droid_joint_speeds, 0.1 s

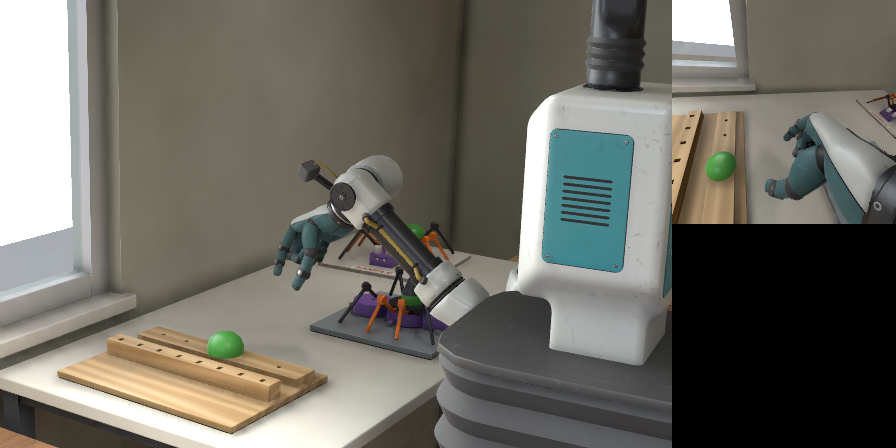R joints 21 0 110 -6 -87 45, 543 -235 137, 26 33 -91, 79 -62 0, 43, tips 15 7 124, 15 87 125, 6 43 74, -10 40 66, -22 39 60. Torso joints 400. Base. Camera -299 1294 663, 43 -87 -24, -89 -45 3

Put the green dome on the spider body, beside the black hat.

[0.36, -0.30, -0.65, 0.38, 0.21, -0.86, 0.55, 0.000, 0.000, 0.000, 0.000, 0.000, 0.000, 0.000, 0.000, 0.000, 0.000, 0.000, 0.000, 0.000, 0.000, 0.000, 0.000, 0.000, 0.000, 0.00]
